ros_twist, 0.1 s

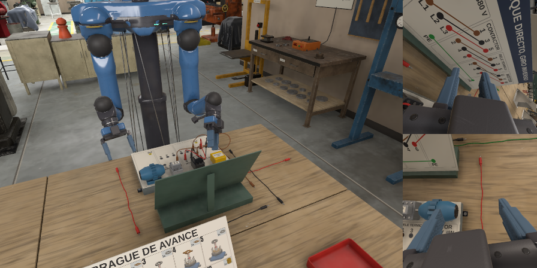R 487 -158 222, 57 23 -79, 37 -93 0, 94. L 538 227 230, 75 -20 -63, 46 -53 71, 36. Base. Camera 1433 -7 846, -84 17 -51, 21 98 -2

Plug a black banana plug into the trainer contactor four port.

right_twist: {linear: {x: 0.000, y: 0.000, z: 0.000}, angular: {x: 0.00, y: 0.00, z: 0.00}}
right_gripper: {position: 0.094}
left_twist: {linear: {x: 0.040, y: 0.180, z: -0.052}, angular: {x: -0.68, y: 0.23, z: 0.95}}
left_gripper: {position: 0.036}
cmd_vel: {linear: {x: 0.000, y: 0.000}, angular: {z: 0.00}}
